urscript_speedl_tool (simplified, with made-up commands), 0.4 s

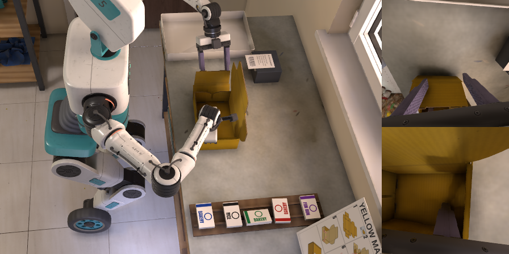R 199 1597 1025, 14 95 29, 0 29 -96, 0. L 212 1527 1279, 15 87 -47, 95 1 31, 92. Base. Camera 1613, 6 83 55, 100 -7 0

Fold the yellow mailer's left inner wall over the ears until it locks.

right: speedl(in_tool([0.000, 0.000, 0.000, 0.00, 0.00, 0.00]), a=5)
right: rq_move(255)
left: speedl(in_tool([-0.125, -0.046, 0.066, -0.07, 0.15, -0.59]), a=5)
left: rq_move(73)
set_base([0.000, 0.000, 0.000])
